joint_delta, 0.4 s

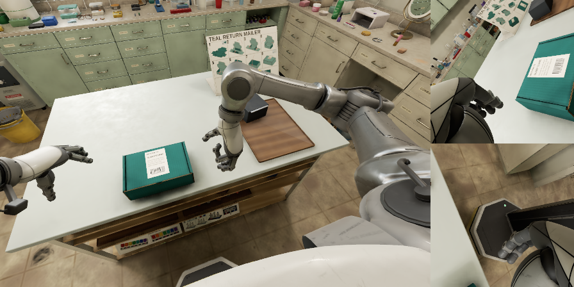R joints 50 54 -45 117 -89 95 38, 452 -135 988, 37 47 -80, -81 -25 -53, 80, tips 11 3 134, 26 99 136, 7 99 135, -11 44 71. L joints 75 92 -106 144 20 -40 65, 491 274 995, 14 11 -98, -80 59 -5, 104, tips 9 11 133, 25 -113 135, 6 -113 135, -11 -114 131. Torso joints 758. Base. Head -19 51. Camera 127 -24 1451, 60 -20 -78, -32 -95 0

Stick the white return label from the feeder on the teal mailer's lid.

done
